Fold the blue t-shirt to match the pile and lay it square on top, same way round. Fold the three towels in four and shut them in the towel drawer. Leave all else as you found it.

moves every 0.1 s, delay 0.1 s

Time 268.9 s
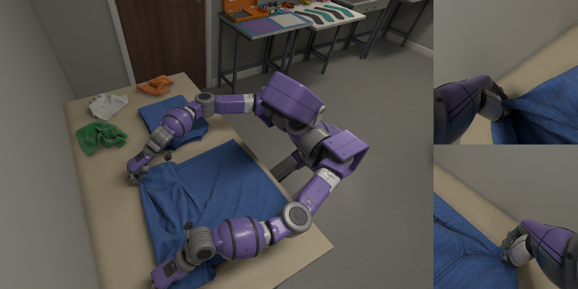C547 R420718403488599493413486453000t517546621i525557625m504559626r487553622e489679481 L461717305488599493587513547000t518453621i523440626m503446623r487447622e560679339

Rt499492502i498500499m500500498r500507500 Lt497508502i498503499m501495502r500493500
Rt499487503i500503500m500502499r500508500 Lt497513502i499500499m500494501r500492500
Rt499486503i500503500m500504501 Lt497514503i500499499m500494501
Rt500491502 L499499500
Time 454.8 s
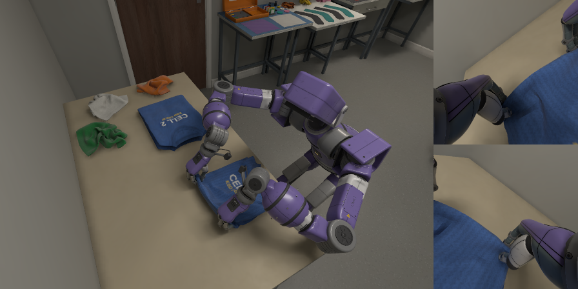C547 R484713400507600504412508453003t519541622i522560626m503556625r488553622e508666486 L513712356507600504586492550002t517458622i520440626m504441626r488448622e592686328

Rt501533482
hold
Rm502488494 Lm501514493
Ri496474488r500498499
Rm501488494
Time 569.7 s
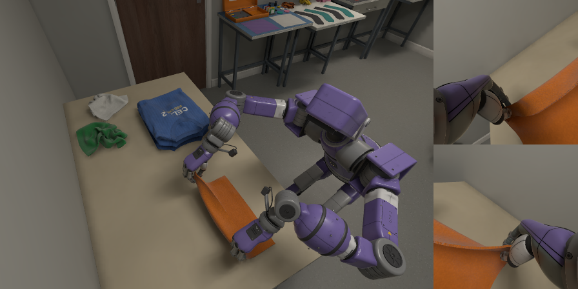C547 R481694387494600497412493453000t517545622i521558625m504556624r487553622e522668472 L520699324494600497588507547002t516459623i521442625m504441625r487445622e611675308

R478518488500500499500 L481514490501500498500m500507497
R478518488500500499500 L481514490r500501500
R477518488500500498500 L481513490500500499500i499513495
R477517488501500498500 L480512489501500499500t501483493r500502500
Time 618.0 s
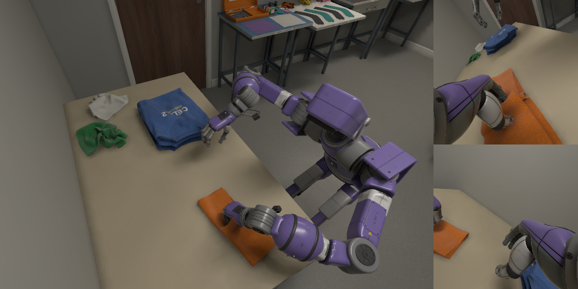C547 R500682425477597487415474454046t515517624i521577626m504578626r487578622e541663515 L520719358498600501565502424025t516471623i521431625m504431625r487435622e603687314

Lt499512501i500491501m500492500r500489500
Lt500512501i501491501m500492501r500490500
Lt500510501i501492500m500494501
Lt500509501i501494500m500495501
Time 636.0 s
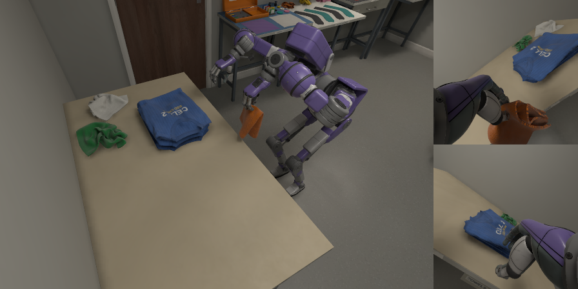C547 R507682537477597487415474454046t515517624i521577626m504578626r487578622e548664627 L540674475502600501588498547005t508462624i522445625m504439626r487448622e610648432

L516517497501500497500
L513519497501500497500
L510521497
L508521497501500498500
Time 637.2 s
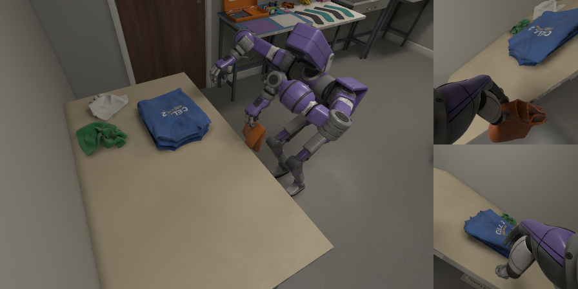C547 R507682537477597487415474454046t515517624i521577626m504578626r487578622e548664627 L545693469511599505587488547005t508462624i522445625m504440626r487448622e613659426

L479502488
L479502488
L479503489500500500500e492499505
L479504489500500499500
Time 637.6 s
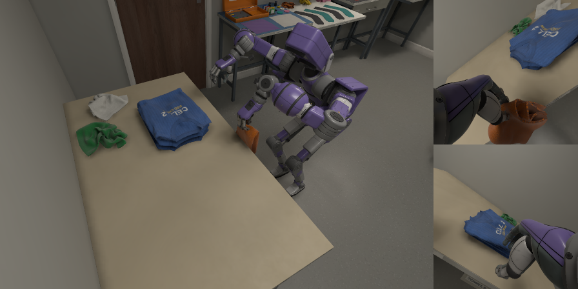C547 R507682537477597487415474454046t515517624i521577626m504578626r487578622e548664627 L536694465512599507587486547005t508462624i521445625m504440626r487448622e610660427

L480505489501500499500
L480507489501499498500
L480508489501499498500
L480509490501500498500
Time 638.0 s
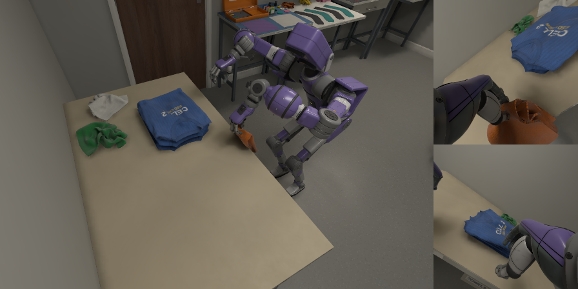C547 R507682537477597487415474454046t515517624i521577626m504578626r487578622e548664627 L527696459514599508587484547005t508462624i521445625m504440626r487448622e606661430

L481510490501500498500
L481512489501500498500
L481512489501500498500
L481512490501500497500
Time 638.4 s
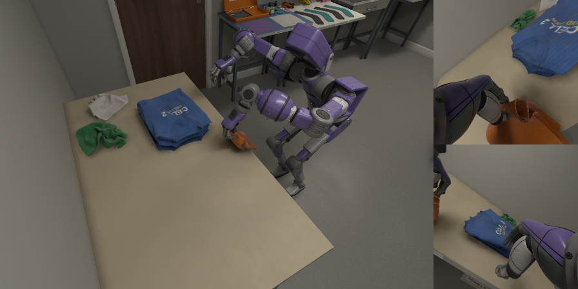C547 R507682537477597487415474454046t515517624i521577626m504578626r487578622e548664627 L519700455518598509586480547005t508462624i521445625m504440626r487448622e600663434

L482512491501500498500
L482512490501500498500
L482512490501500498500
L482512491501500498500
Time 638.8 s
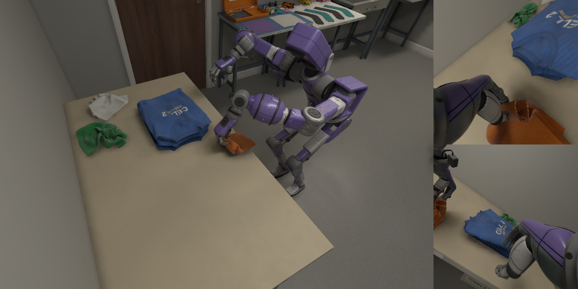C547 R507682537477597487415474454046t515517624i521577626m504578626r487578622e548664627 L512705452521597511586476546005t508463624i521445625m504440626r487448622e594666439

L481514491501500499500
L482513490501499499500
L485512492501499499500
L488510494500500499500
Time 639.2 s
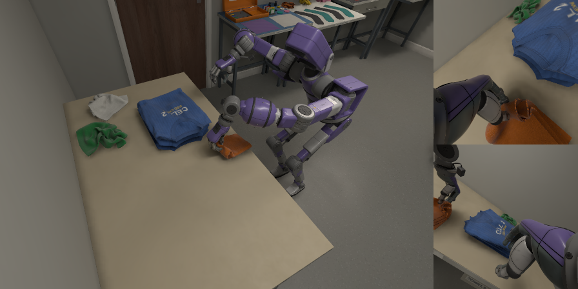C547 R507682537477597487415474454046t515517624i521577626m504578626r487578622e548664627 L504711447524596513585472546005t509463624i521445625m504440626r487448621e588668447

L491508495500500499500
L493506496
hold
L499501499
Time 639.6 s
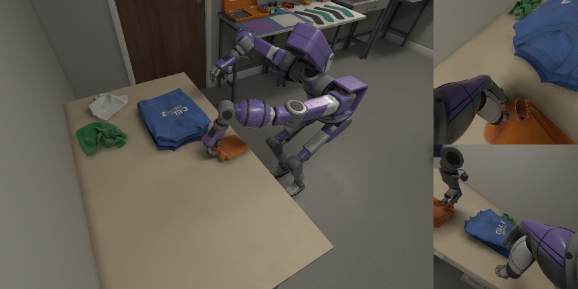C547 R507682537477597487415474454046t515517624i521577626m504578626r487578622e548664627 L500714445526596514584471545005t509463624i521446625m504440626r487448621e583669455

hold
hold
hold
L500500500499500501500t508484494i499507497m500507497r500499500
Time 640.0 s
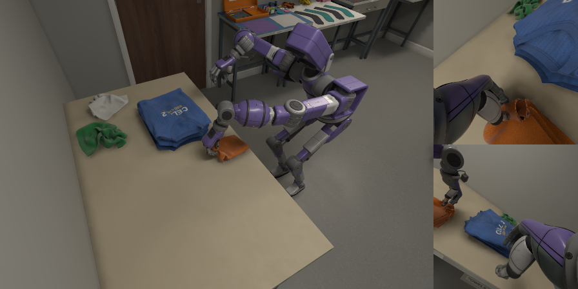C547 R507682537477597487415474454046t515517624i521577626m504578626r487578622e548664627 L500714445525596514584471546005t509463624i521446625m504440626r487448621e582669456

L499500500499500502500t507494498i499501499m500503498r500495500
L499500499499500502500t507501500i500496500m500501499r500493500
L498500499499500502500t507505501i500492501m500497500r500491500
L497500499498500502500t506503500i500495501m500498500r500495500
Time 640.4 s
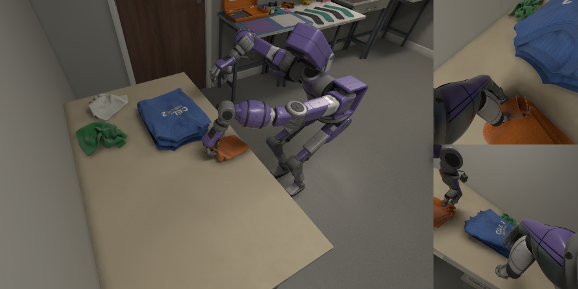C547 R507682537477597487415474454046t515517624i521577626m504578626r487578622e548664627 L499714445523596513585473546010t512466624i521442625m504441625r487443621e583670454

L496500498498500503500t504507500i499492500m501493500r500493500
L496500497499500503500t502503500i500498500m500498500r500497500
L495500497499500503500t500507500i500495500m500494500r500493500
L494500497498500503500t498502500i500499500m500498500r500497500
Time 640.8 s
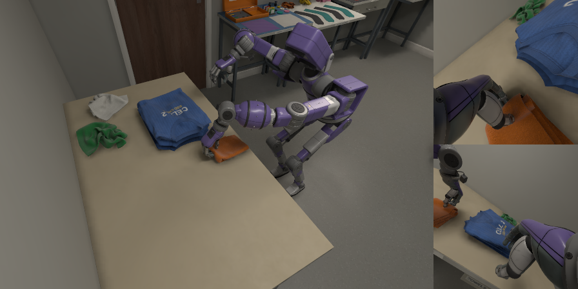C547 R507682537477597487415474454046t515517624i521577626m504578626r487578622e548664627 L498714444520597511586477546021t517472624i521435625m504435625r487436621e584670453

L492500496497500505500t498506500i500494500m500493500r500493500
L490499494496500507500t499501500i500498500m500498500r500498500
L488499493496500508500t500506500i500494500m500494500r500494500
L487498494496500508500t500501500i500498500m500499500r500498500e503498498
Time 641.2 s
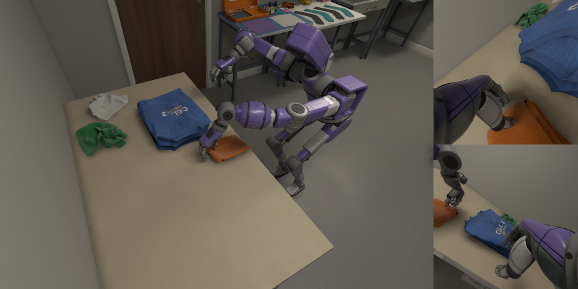C547 R507682537477597487415474454046t515517624i521577626m504578626r487578622e548664627 L495714442513599507587485547031t515476625i521430626m504430625r487430621e584670452

L489493495495500509500t500506500i500494500m500494500r500494500
L491485495494500510500t500502500i500499500m500499500r500499500
L495479496495501509500t500505500i500495500m500495500r500495500
L498476498497501507500t500502500i500499500m500499500r500499500
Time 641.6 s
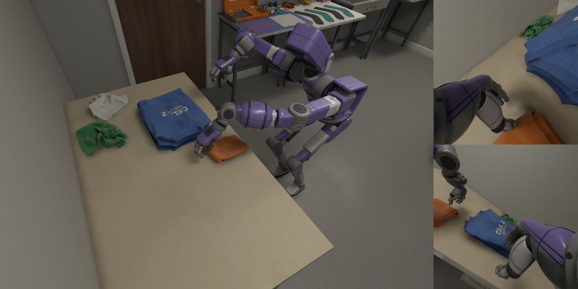C547 R507682537477597487415474454046t515517624i521577626m504578626r487578622e548664627 L489710439499600499588501547040t515481625i521426626m504426625r487425621e586669450

L501475499498501505500t500503500i500497500m500497500r500497500
L504474500498502504500
L507474500498502504500t500502500i500498500m500498500r500498500
L509475500499502503500t500502500m500498500
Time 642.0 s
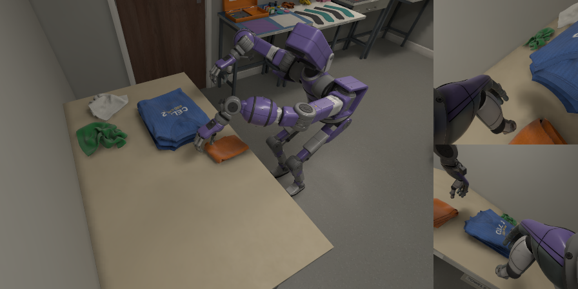C547 R507682537477597487415474454046t515517624i521577626m504578626r487578622e548664627 L490700439492600496589509545046t515484625i521422626m504422625r487422621e589665446

L511476499499502503500i500499500r500499500
L513477500499502503500i500499500r500499500
L514478501499502503500e516489486
L516479501499502502500t500501500i500499500m500499500r500499500e516487487
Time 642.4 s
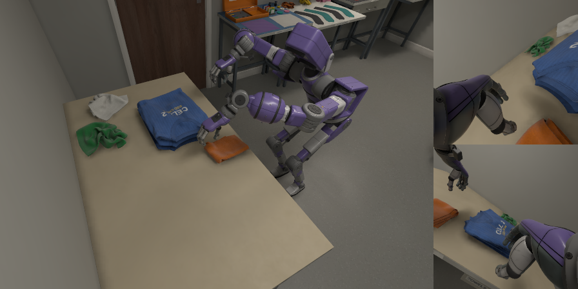C547 R507682537477597487415474454046t515517624i521577626m504578626r487578622e548664627 L494690439487599494589515543049t515485625i521421626m504421625r487421621e595662440

L518481501499502502500
L519482502499501502500i500499500
L520483502499501502500
L520484502499501502500
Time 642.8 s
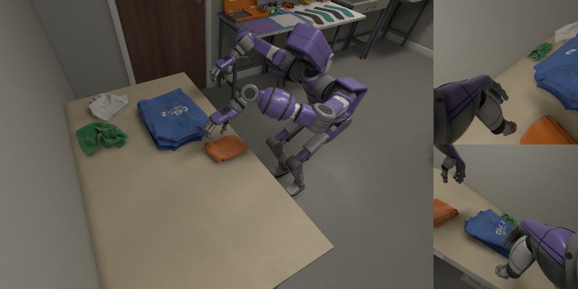C547 R507682537477597487415474454046t515517624i521577626m504578626r487578622e548664627 L501682439483598492590518540051t515486625i521420626m504420625r487420621e602658434

L517487502499501502500
L513491502
L507497501500501500500
L503499500
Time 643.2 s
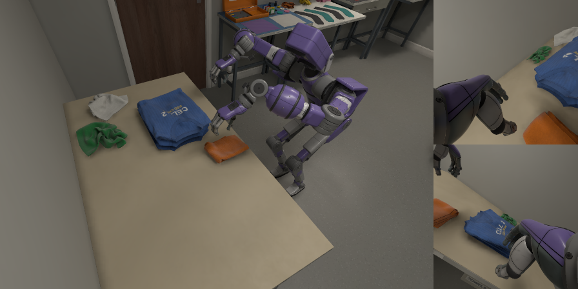C547 R507682537477597487415474454046t515517624i521577626m504578626r487578622e548664627 L508677440481598491590521539051t515486625i521420626m504420625r487420621e608656430

hold
hold
B501499500
B503497499
B506494498
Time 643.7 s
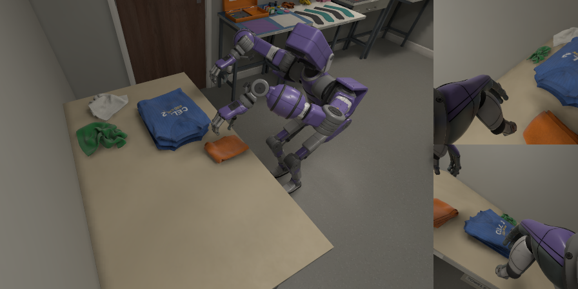C547 R507682537477597487415474454046t515517624i521577626m504578626r487578622e548664627 L508677440481598492590521539051t515486625i521420626m504420625r487420621e608656430

B510490496
B513486495
B516483494
B519480494
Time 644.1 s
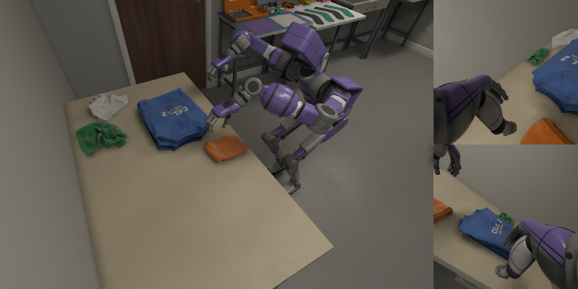C547 R501682541477597487415474455046t515517624i521577626m504578626r487578622e544664630 L501677444481598492590521538051t515486625i521420626m504420625r487420621e602656432

B523477493
B526474491
B528471490
B530469489
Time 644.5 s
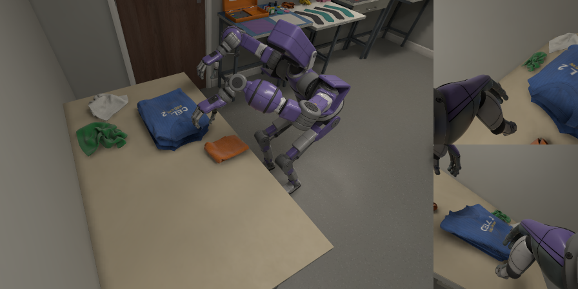C547 R488682549477597488414474457046t515517624i521577626m504578626r487578622e533664636 L485677451480598492591521536051t515486625i521420626m504420625r487420621e588656436

B531467489
B533465488
B536463488
B538461487
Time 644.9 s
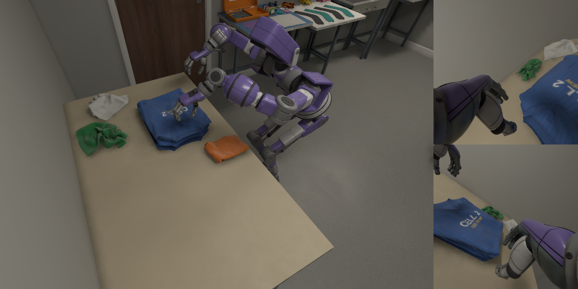C547 R472682558476597489412474459046t515517624i521577626m504578626r487578622e519664646 L467677461480598493592521533051t515486625i521420626m504420625r487420621e566656445

B539459486
B539459486
B540457486
B540458486
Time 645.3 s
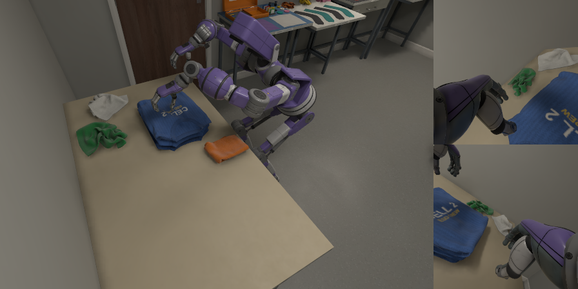C547 R448682575476596490411474463046t515517624i521577626m504578626r487578622e501664658 L439677478480598494593521529051t515486625i521420626m504420625r487420621e541656455

B540459486
B539459486
B539459486
B539459486
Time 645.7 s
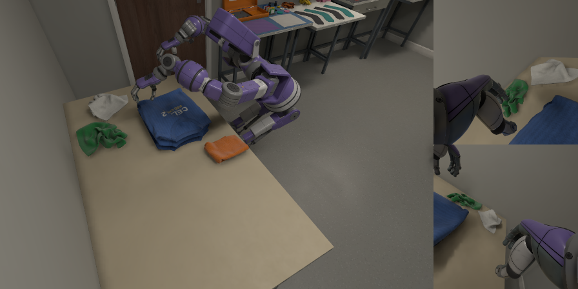C547 R427682590476597491409474467046t515517624i521577626m504578626r487578622e483664671 L414677493480598495594521525051t515486625i521420626m504420625r487420621e515656467

B537461487
B536463488
B534464488
B532466489
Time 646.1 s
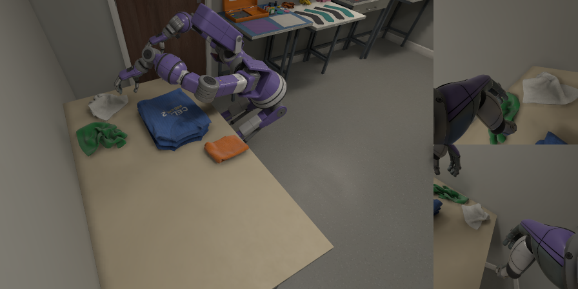C547 R408682606475597491408474470046t515517624i521577626m504578626r487578622e466664685 L391677510480598495595521522051t515486625i521420626m504420625r487420621e490656480

B530469489
B528472490
B526474491
B522476493
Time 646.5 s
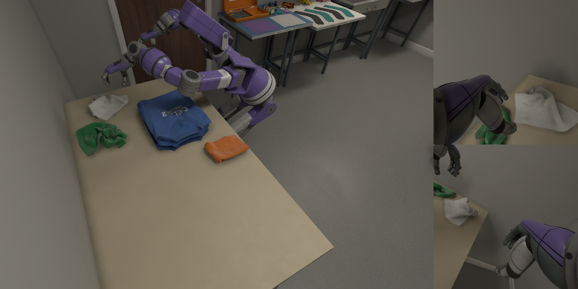C547 R393682618475597492407474473046t515517624i521577626m504578626r487578622e454664696 L373677523479598496596521519051t515486625i521420626m504420625r487420621e471656490

B519480493
B516483494
B513487495
B510490497
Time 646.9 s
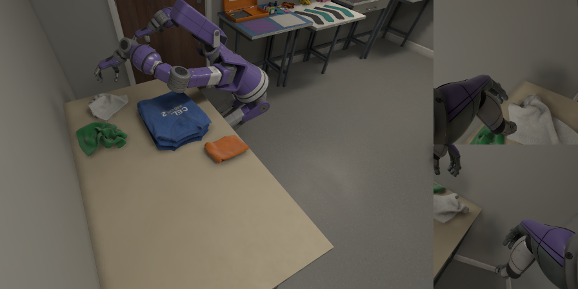C547 R384682627475597493407474475046t515517624i521577626m504578626r487578622e445664704 L362677532479598496596521517051t515486625i521420626m504420625r487420621e459656498

B507493498
hold
hold
hold
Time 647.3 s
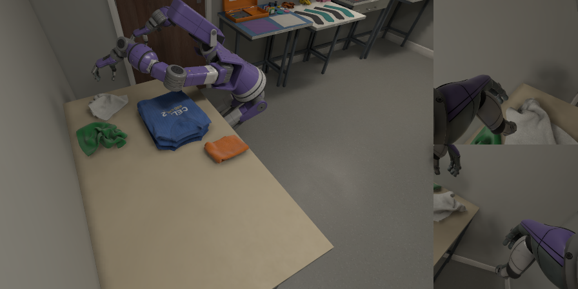C547 R381682629475597493407474475046t515517624i521577626m504578626r487578622e442664707 L359677534479598496596521516051t515486625i521420626m504420625r487420621e454656500

hold
hold
L498503499500501499500
L496507498500503499500t500499500i500501500m500501500r500501500
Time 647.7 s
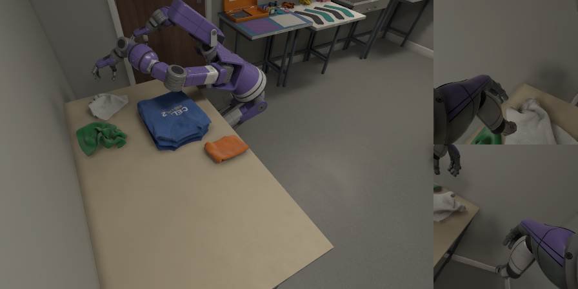C547 R381682629475597493407474475046t515517624i521577626m504578626r487578622e442664707 L359677534479598496596521516051t515486625i521420626m504420625r487420621e454656500

L493513496500505498500t500494500i500503500m500502500
L491516495500507497500t500498500r500502500
L488521495500508496500t500496500i500503500m500502500r500502500
L487524495500510495500t501490498i500506499m500504499r500504500
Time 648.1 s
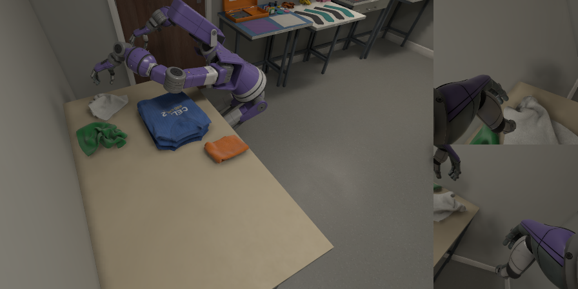C547 R381682629475597493407474475046t515517624i521577626m504578626r487578622e442664707 L356683532483598498598517509046t515483625i521423626m504422625r487421621e453659501

L488527494500510495500t500499500i500501500m500501500
L488528494500511495500t500494499i500504499m500503499r500504500
L490529495500511495500t500502500i500501500m500502500r500502500
L491529496500511495500t500499500m500501500r500503500
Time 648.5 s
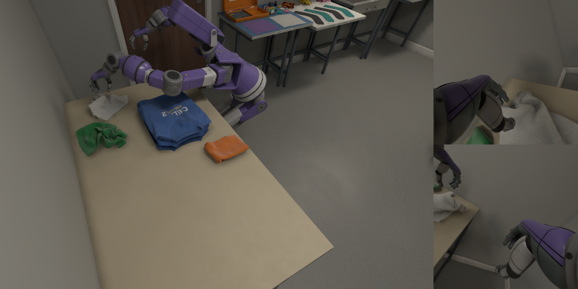C547 R381682629475597493407474475046t515517624i521577626m504578626r487578622e442664707 L352692530489599500599511496038t515478624i521426625m504424625r487425621e450664503

L493529497500509496500t500493499i500504500m500502500
L494530497500507497500t500502500i500499500m500500501
L495530498500504498500t500497500i500503500m500502500e495511505
L496529498500503498500t500503501i500500501
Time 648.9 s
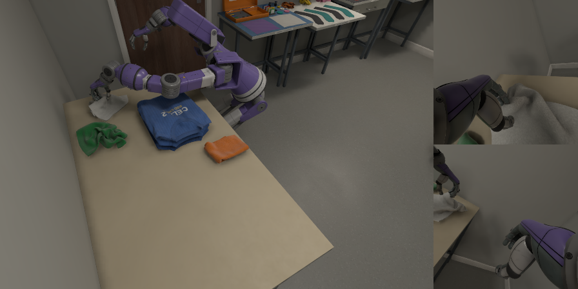C547 R381682629475597493407474475046t515517624i521577626m504578626r487578622e442664707 L349706529496600501598504482033t515475624i521428625m504426625r487428621e446671507

L497526499t500499500i500501500m500501500r500504500
L498522500500502499500t500502500i500499500m500502500r501500500
L499517500r500499500
L499513500499501499500r500498500
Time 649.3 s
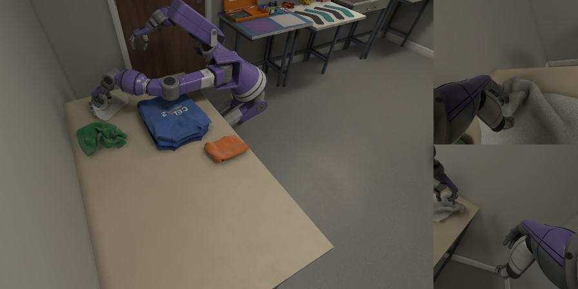C547 R381682629475597493407474475046t515517624i521577626m504578626r487578622e442664707 L348715529497600501598503479031t515476624i521430625m504428625r487430621e445675508

L500509499m500500501
Lr500497501
hold
Lm500499501
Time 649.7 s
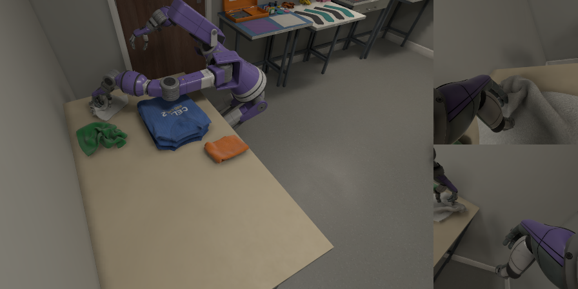C547 R381682629475596493407474475046t515517624i521577626m504578626r487578622e442664707 L348717529497600500598503478032t515477624i521430625m504430625r487430621e445676509

Lr500496501
Li500498501
L500506499m500498502
L500504499r500496501
Li500497500r500495501
L500504499
L500503499m501498501
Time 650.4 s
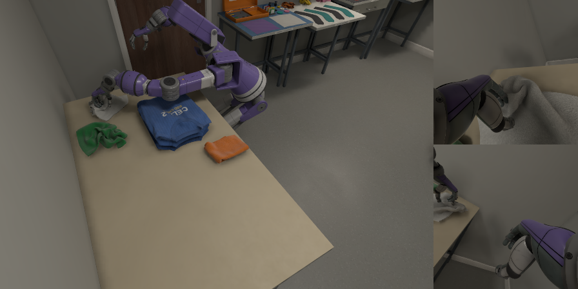C547 R381682629475597493407474475046t515517624i521577626m504578626r487578622e442664707 L348716529497600500598503478032t515477624i521429625m504429626r488429622e445676509

hold
hold
L501503500
L502503503500499499500m500499500
L503503505500497499500i500499500
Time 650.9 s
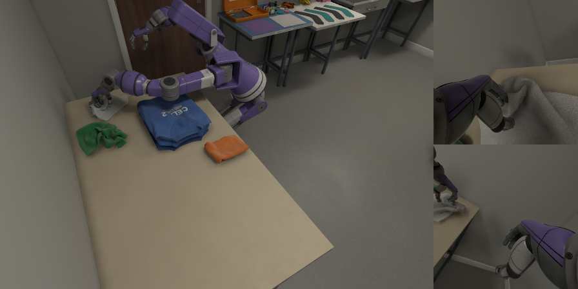C547 R381682629475597493407474475046t515517624i521577626m504578626r487578622e442664707 L348716529497600500598503478033t515477624i521428625m505429626r488428622e445676509

L505503509500494499500
L507502511501492499500r499499500
L508502514501491499500i500501500m499499500
L509502515500491499500r500501500
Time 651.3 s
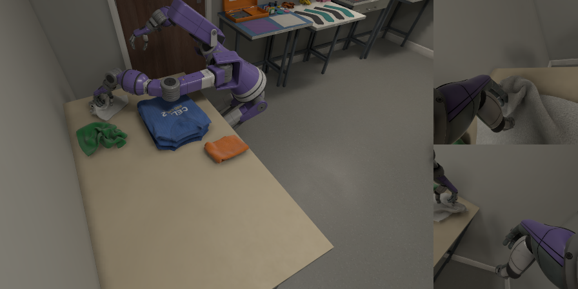C547 R381682629475597493407474475046t515517624i521577626m504578626r487578622e442664707 L350716532498600500599502485034t515477624i521427625m504428625r487426622e446675507

L509501515500490500500
L510500516500489500500r501502500
L510501516500489500500m500501500
L509501517500490500500
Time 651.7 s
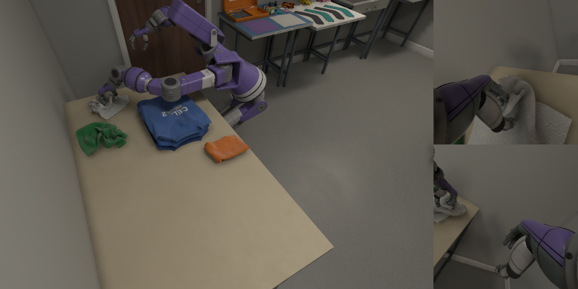C547 R381682629475597493407474475046t515517624i521577626m504578626r487578622e442664707 L353717538498600500600502500034t515477624i521428625m503428625r487427622e447674506

L509502516500490499500
L509502515500490499500
L508503514500491500500
L507503512500492500500
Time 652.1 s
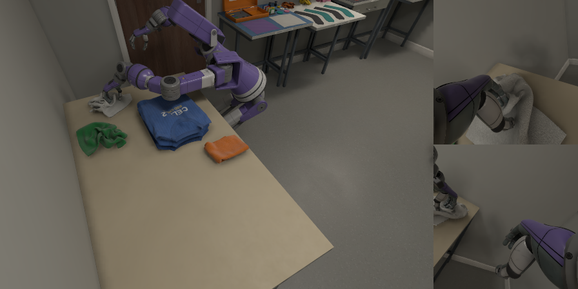C547 R381682629475597493407474475046t515517624i521577626m504578626r487578622e442664707 L357717543498600499599502513033t515477624i521428625m504428625r488428622e446674507

L506503510500494500500i500501500
L504502507500495500500
L502501504
L501501502
